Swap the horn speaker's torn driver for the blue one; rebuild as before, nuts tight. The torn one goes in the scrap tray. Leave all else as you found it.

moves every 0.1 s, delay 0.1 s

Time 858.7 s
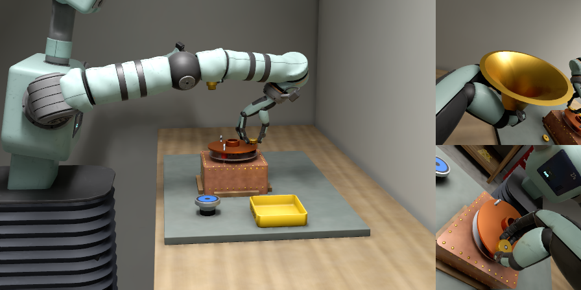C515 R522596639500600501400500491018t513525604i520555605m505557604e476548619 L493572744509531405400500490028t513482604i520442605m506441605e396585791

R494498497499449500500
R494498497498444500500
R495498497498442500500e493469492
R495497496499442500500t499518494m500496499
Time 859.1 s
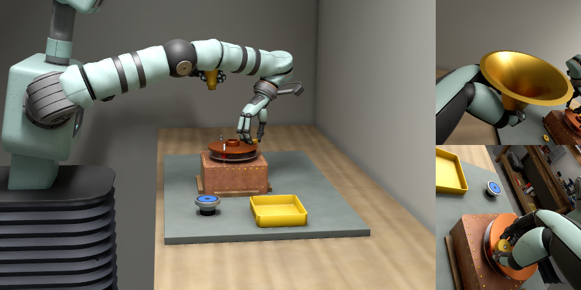C515 R521596640500600500438499421018t516524604i520555605m505555604e473538621 L493572744509531405400500490028t513482604i520442605m506441605e396585791

R496498496500442500500
R496498496500442499500t497519493m500497499
R496497496500442500500
R496498496500443500500t496519493
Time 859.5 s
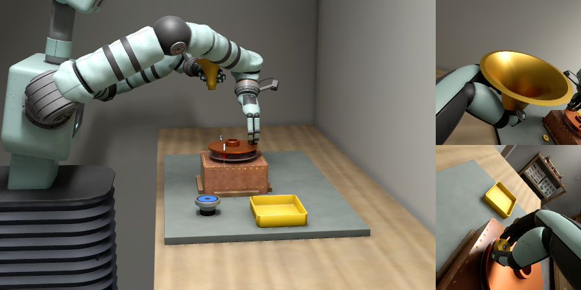C515 R521596640500600499521500402018t516524604i520555605m505555604e470525610 L493572744509531405400500490028t513482604i520442605m506441605e396585791

R496498496500443500500
R497498496500443500500
R497498496500442500500
R497498495501442501500
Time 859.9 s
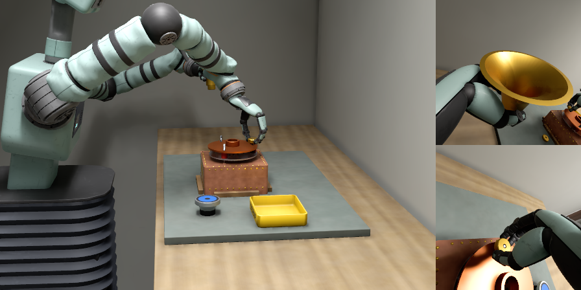C515 R521595640500600499583499444018t515525604i520556605m505556605e467520596 L493572744509531405400500490028t513482604i520442605m506441605e397585791

R497498495501443501500
R497498496501443500500
R497499496501443500500
R498498497501460500500t496516494i499490497
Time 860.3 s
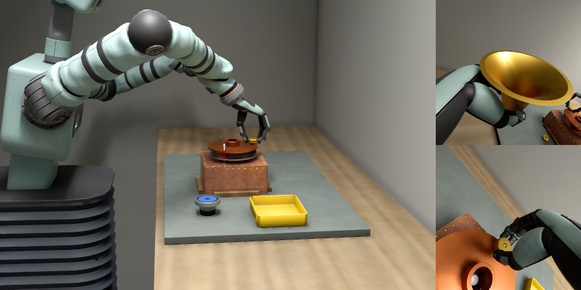C515 R520596639500600499593501537018t514527603i520558605m505558605e463525570 L493571744509531405400500490028t513482604i520442605m506441605e397585791

R499498497501483499500m500493497
R499498498
hold
Rt498513495i498491498m500494498
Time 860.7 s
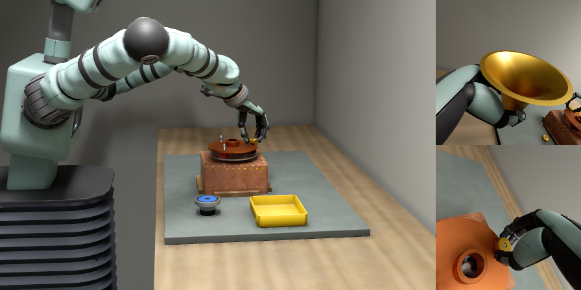C515 R520595639501600499586500551018t513527603i521557605m505558605e463527568 L493572744509531405400501490028t513482604i520442605m506441605e397585791

Rt499506498i499496499m500497499
R498498497501500501500t501500500i500501500m500501500
R498498498501517501500t500499500i500501500
R498498498501541500500t500499500i500502500m500502500
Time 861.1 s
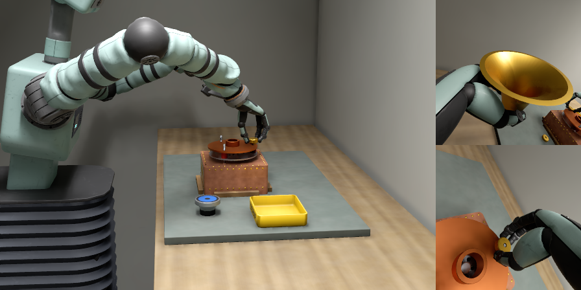C515 R520595639500600499591501541021t514525604i521559605m505559605e463525569 L493571744509531405400500490028t513482604i520442605m506441605e397585791

R498498499500554499500t499498500i500502500m500502500
R498498501500557499500t500498500i500502500m500502500
R498498501500557499500m500501500
R498499500500557500500i500499500m500499500
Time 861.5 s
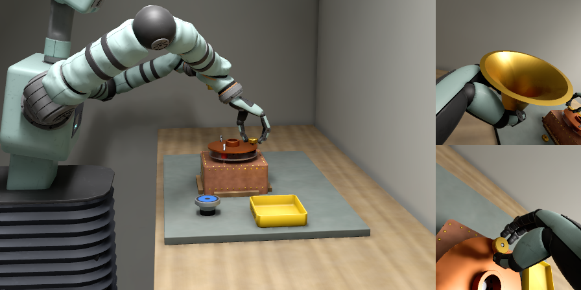C515 R521595639500600500592500460026t513522604i521561605m505561605e466520588 L493571744509531405400500490028t513482604i520442605m506441605e397585791

R498499499500558500500m500499500
R498499499500558500500
R499498499500557499500
R499498499499557499500t502502499
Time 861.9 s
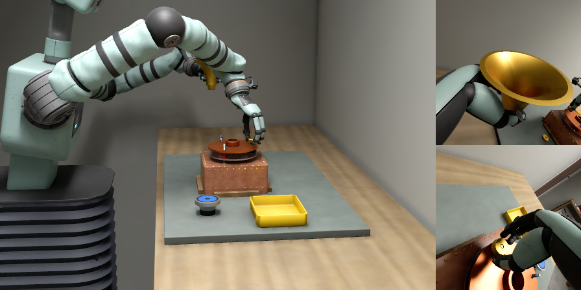C515 R521595639500600500527500404027t512521604i521560605m505560605e470524608 L493571744509531405400500490028t513482604i520442605m506441605e397585791

R499499498500557500500
R499499498500557500500t503504499
R499500498500557500500
R498499497500556500500t503505499
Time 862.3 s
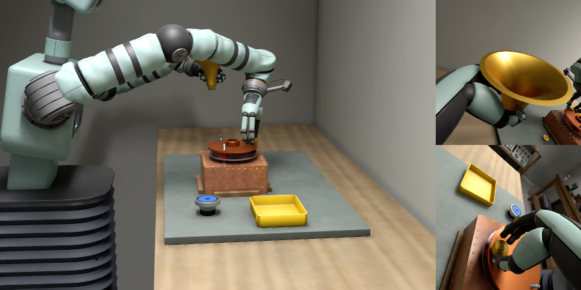C515 R521595640500600499444499417028t513520604i521560605m505560605e473536621 L493572744509531405400500490028t513482604i520442605m506441605e397585791

R498499497501554499500
R497500497501550499500t502506499e505528502
R496499497501546499500
R496499497500542500500e506506481
